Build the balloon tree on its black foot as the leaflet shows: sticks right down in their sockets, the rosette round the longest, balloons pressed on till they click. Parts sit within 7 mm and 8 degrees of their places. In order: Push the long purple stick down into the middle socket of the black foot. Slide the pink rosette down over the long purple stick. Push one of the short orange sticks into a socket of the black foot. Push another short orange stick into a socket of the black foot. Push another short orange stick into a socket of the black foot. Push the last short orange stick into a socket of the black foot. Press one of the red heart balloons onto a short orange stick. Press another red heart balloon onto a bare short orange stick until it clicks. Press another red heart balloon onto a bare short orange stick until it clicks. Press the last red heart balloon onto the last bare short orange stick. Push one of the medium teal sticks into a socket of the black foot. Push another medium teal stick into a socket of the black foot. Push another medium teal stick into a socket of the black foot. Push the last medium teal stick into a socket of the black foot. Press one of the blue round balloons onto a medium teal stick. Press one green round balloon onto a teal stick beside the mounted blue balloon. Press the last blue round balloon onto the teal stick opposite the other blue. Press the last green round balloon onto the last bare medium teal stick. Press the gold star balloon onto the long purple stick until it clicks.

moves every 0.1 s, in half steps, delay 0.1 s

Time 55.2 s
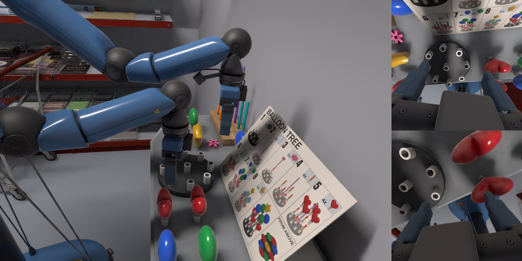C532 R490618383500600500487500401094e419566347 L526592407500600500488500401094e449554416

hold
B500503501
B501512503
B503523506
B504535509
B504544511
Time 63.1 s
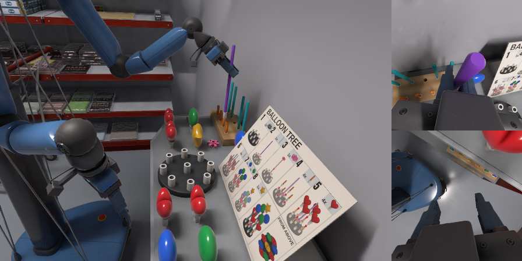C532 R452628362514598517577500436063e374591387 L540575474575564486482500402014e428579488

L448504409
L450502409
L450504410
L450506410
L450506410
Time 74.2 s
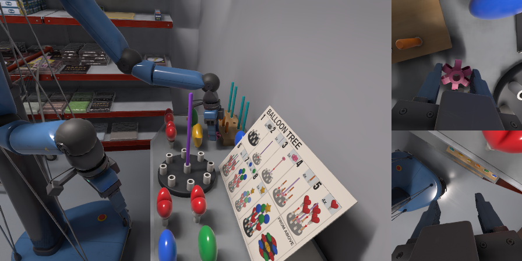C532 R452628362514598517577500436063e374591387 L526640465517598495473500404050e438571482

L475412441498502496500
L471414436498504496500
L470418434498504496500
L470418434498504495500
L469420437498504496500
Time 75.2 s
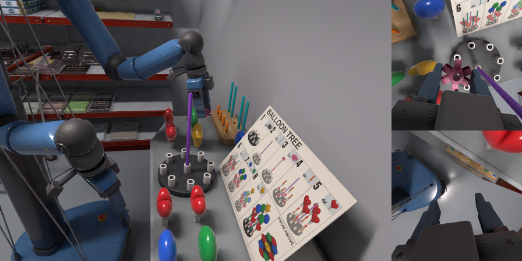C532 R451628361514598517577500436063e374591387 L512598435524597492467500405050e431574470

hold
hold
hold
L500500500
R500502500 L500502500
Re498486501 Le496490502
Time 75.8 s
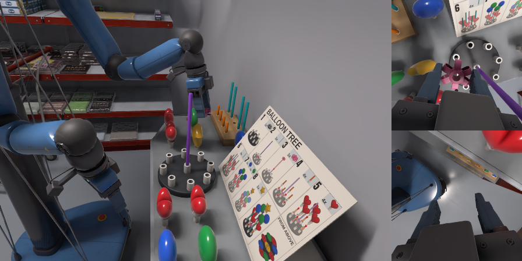C532 R452628361514598517577500436063e374591387 L512598435524597492467500405050e431574470

Re496474502 Le493482503
Re495468502 L500500500e491476504
Re495466502 Le489474505
Re495462502 Le489470505
Re495462502 Le489470505
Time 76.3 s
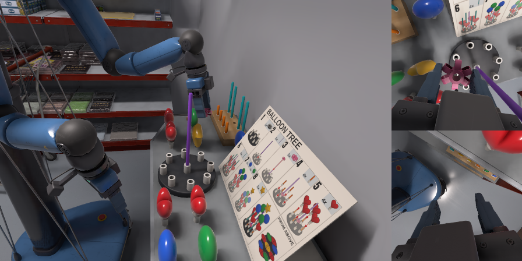C532 R452628362514598517577500436063e373585388 L512598435524597491467500405050e429569471

Re496466502 L500500500e491472504
R500498500e498470501 L500498500e493476503
Re498478501 Le495482502
hold
hold
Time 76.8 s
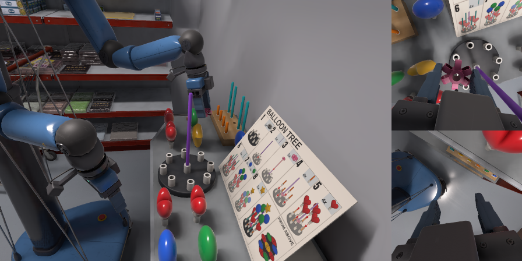C532 R452628362514598517577500436063e372576388 L512598435524597491467500405050e427562472

hold
hold
L502478495499500498500
L505454487
L507430477498500496500
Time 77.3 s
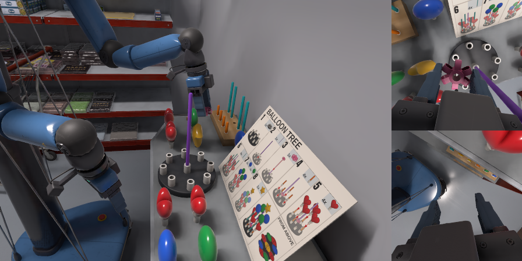C532 R452628362514598517577500436063e372576388 L512595434525596491467500405050e427561471

L506412471498502495500
L503404463499502494500
L496404458499502494500
L479416454
L462434451498502496500
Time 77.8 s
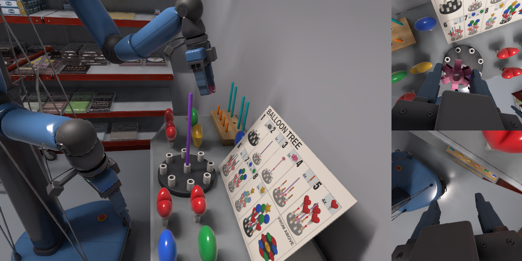C532 R452628362514598517577500436063e372576388 L512571425530595489466500406050e433556465

L451462456499502498500
L450488468501502502500
L464514483502500504500
R500498500 L482530495
L493524499499500503500
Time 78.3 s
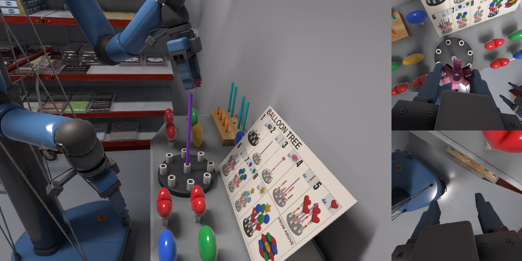C532 R451628361514598517577500436063e372576388 L501565416530595489465500406050e430556459

hold
hold
hold
hold
L500502500
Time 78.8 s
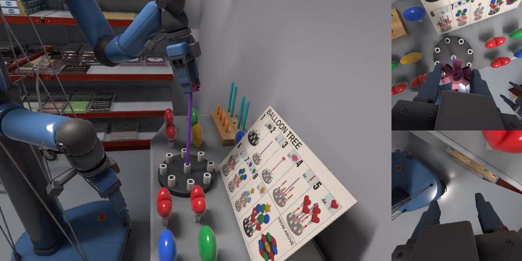C532 R452628361514598517577500436063e372576388 L500568416529595489465500406050e428557460

L500508500
L500510500
L499510498
L499510498
L498514501
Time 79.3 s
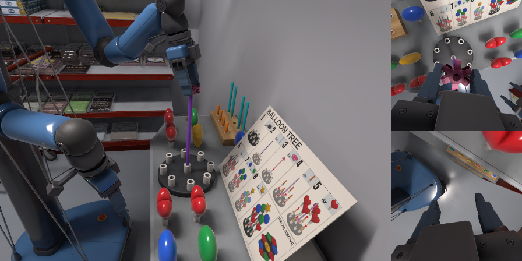C532 R452628361514598517577500436063e372576388 L500570416529595489465499406050e428557460

L498518501
L502500499
L503498501
hold
hold
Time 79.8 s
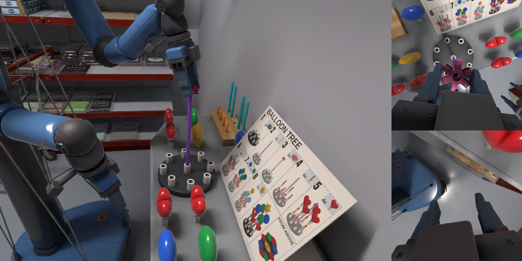C532 R452628361514598517577500436063e372576388 L500571416528595489465500406050e427558461

hold
L498498501
hold
L501496502
L501488502502500499500
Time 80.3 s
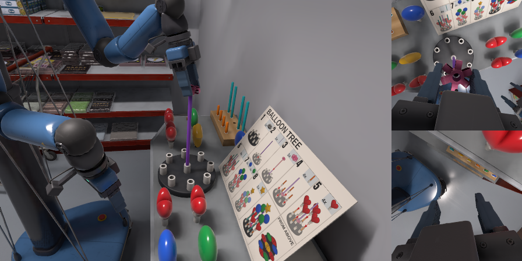C532 R451628361514598517577500436063e372576388 L500571416529595489465500406049e428558461

L500486500
L499492498
hold
hold
hold
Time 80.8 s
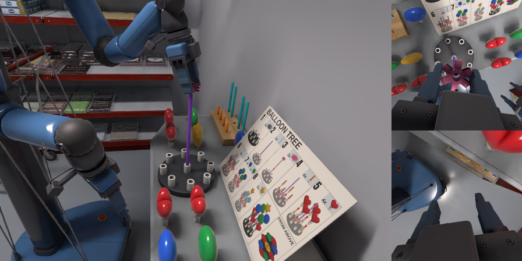C532 R452628361514598517577500436063e372576388 L500569416529595490465500406049e428557460

L498502501
L500506500
L500510500
L498510501
L498510501
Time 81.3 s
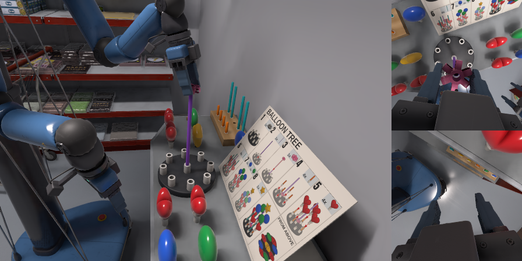C532 R452628361514598517577500436063e372576388 L500570416529595490465500406049e428557460

L500510500
L500510500
L500510500
L500512500
L500512500
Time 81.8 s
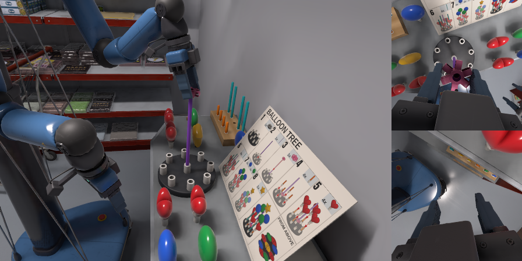C532 R452628361514598517577500436063e372576388 L500573416529595490465500406049e427558461

L498510501
L497510499
L497510499
L500510500
L500510500
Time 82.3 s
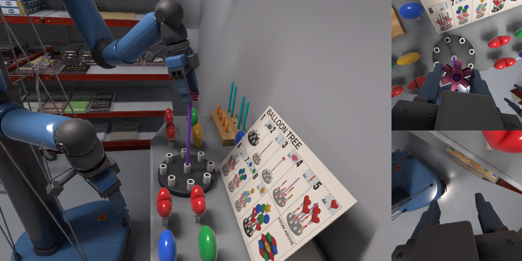C532 R452628361514598517577500436063e372576388 L500576416529595490465500406049e425559462

L500510500
L498510501
L498510501
L498508501
hold
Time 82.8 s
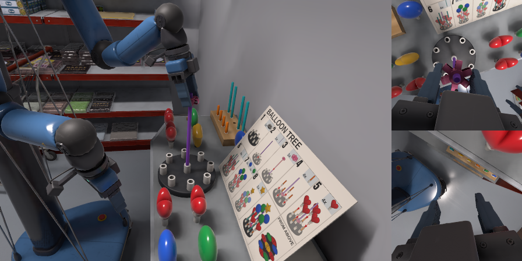C532 R452628361514598517577500436063e372576388 L500579416529595490465500406049e424560462

hold
hold
L502500499494500487500
L504498498490500474500
L502498499490500469500
L502496499490500469500
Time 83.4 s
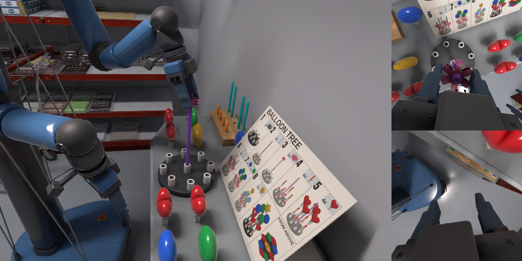C532 R452628361514598517577500436063e372576388 L500580416538592486465500406050e420563465

L502496499490500469500
L504498498490500467500
L504498498488500468500
L503498501489500472500
L500498500498500490500
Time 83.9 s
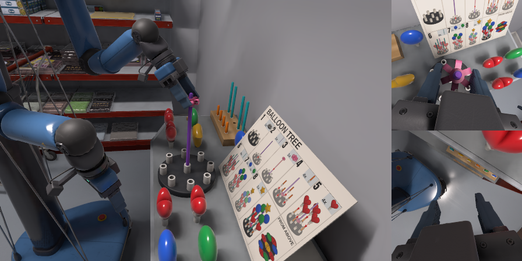C532 R452628361514598517577500436063e372576388 L501579416562575477465500406050e407570472

L498502501504500509500
L500522500503500512500
L502544499
L500560500
L498566501
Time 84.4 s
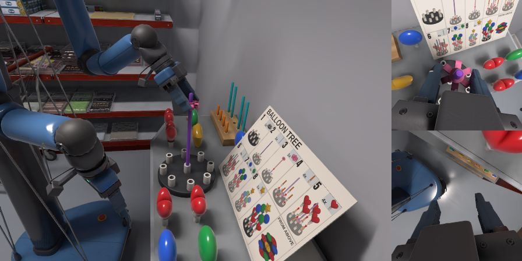C532 R452628361514598517577500436063e372576388 L501584416562576477465500406049e406571473

L496570502
L498570501
L500570500
L500572500
L500570500
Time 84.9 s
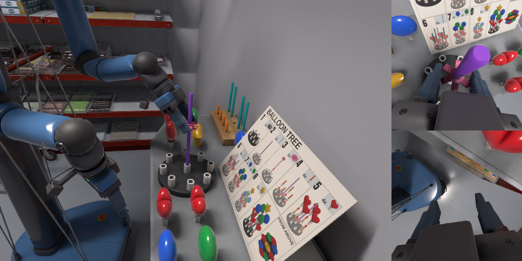C532 R451628362514598517577500436063e372576388 L501603416562575477465500406049e402573476

L500568500
L498570501
L499570503
L498568501
L500564500
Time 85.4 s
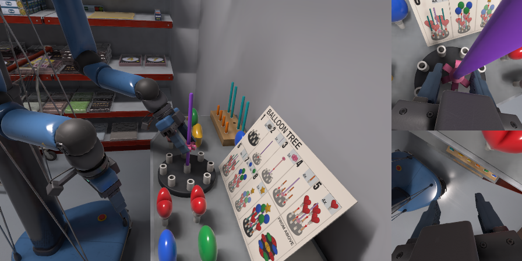C532 R451628361514598517577500436063e372576388 L501623416562575477465500406049e401573477

L500554500
L500542500
L500532500
L498524501
L498512501
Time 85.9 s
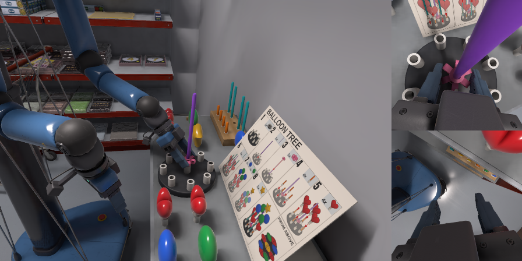C532 R452628361514598517577500436063e372576388 L501637416562575477465500406049e403572476

hold
L500500500
hold
hold
L500500500500500500513
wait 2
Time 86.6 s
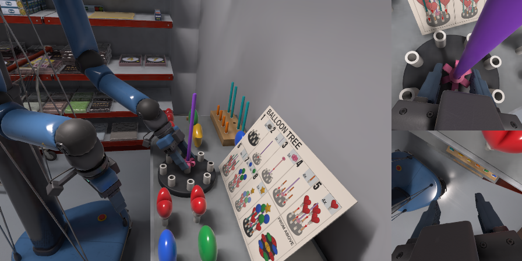C532 R452628361514598517577500436063e372576388 L501638416562575477465500406049e403572476

hold
hold
hold
L496496502
L486484504
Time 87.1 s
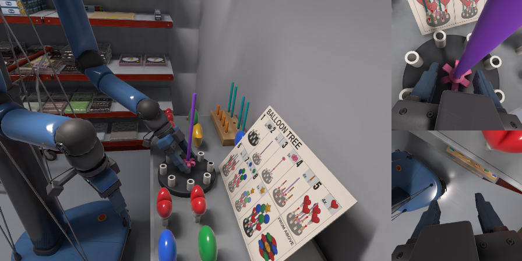C532 R452628361514598517577500436063e372576388 L501638416562575477465500406062e403572476

L476472511
L470462520
L469458534501500502500
L480460553
L498464569501498502500
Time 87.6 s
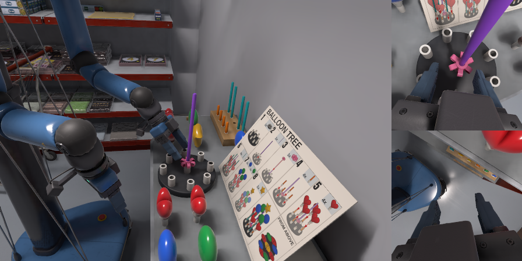C532 R451628361514598517577500436063e372576388 L494629422561576477465500406062e395575481

L526470576502498504500
L549474579502496504500
L564478578502496504500
L568482577502496504500
L563488581502494504500
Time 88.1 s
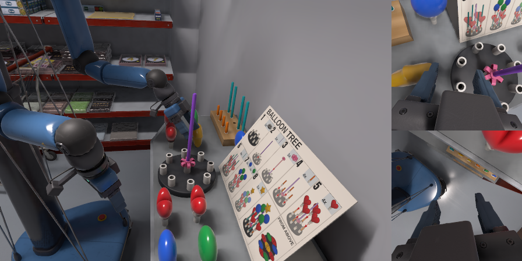C532 R451628361514598517577500436063e372576388 L504622441559578479467500406062e396575485

L554496585502494505500
L546504591502494505500
L539512594502492505500
L531520598502492505500
L524526597502494504500
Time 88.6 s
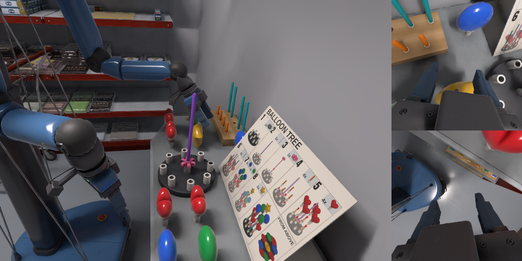C532 R452628361514598517577500436063e372576388 L520623467556581484473500404062e407573487

L518532593502494504500
L512532585502494505500
L507526565502494504500
L504518542501496502500
L500510520
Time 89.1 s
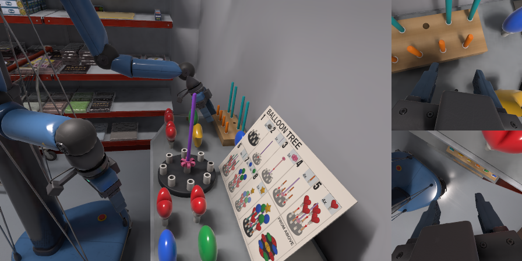C532 R452628362514598517577500436063e372576388 L524631489554583488478500402062e413571493

hold
hold
hold
hold
R501500502 L499500503
R501500506 L497500508 B500499499
